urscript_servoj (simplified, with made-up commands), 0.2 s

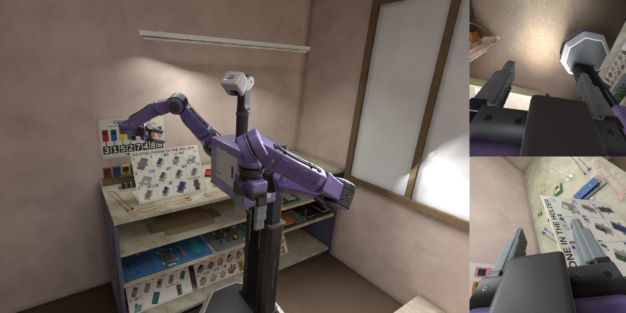R joints 146 9 -39 89 93 138 -61, 266 -544 351, -93 -8 -37, 15 81 -57, 70. L joints 71 105 143 116 37 164 125, 308 462 349, 0 0 -100, 0 -100 0, 94. Torso joints 755. Base. Camera 712 1050 753, -49 -82 -30, -86 50 4
right: servoj([2.5552, 0.1658, -0.6871, 1.5611, 1.6305, 2.4158, -1.0596])
right: rq_move(65)
left: servoj([1.2400, 1.8262, 2.4936, 2.0249, 0.6481, 2.8618, 2.1777])
left: rq_move(0)
set_torso([0.755])
set_base([0.000, 0.000, 0.0000])

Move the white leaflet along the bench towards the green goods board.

right: servoj([2.5259, 0.2150, -0.7637, 1.4896, 1.6066, 2.4167, -0.8039])
left: servoj([1.2421, 1.8281, 2.4911, 2.0255, 0.6493, 2.8606, 2.1773])
set_base([0.000, 0.000, 0.0003])
